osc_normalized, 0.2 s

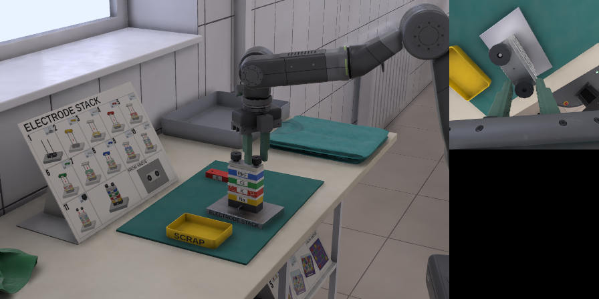R 598 -71 160, 0 0 -100, -78 -63 0, 33. Camera 446 1399 739, 14 -92 -35, -99 -15 0

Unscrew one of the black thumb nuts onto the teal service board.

[-0.001, 0.003, 0.004, 0.000, -0.012, -0.694, 0.40]
